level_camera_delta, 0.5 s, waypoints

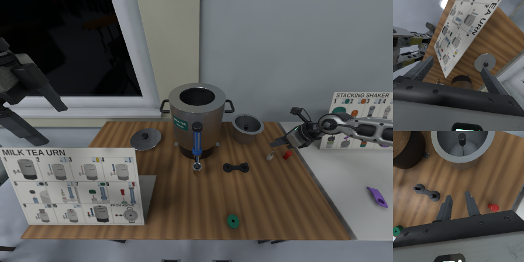R 347 438 368, -29 87 39, 81 1 58, 30. L -329 193 225, 0 100 0, -34 0 94, 110. Base. Head 0 45. Camera 583, 0 71 71, 100 0 0

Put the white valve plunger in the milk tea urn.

R528548507505478503500 L500500500 E499499
